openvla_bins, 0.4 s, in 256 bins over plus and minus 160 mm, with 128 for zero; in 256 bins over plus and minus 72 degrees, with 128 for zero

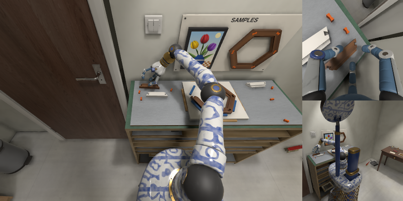R -20 -135 859, -61 56 56, -33 -83 45, 54, tips 0 -35 147, 30 17 146, -30 17 146. Base. Head 0 52. Camera 662, 0 -62 -78

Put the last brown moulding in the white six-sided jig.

128 141 144 129 129 128 97 128 128 128 128 128 128 128 128 128 128 128 128 128 128
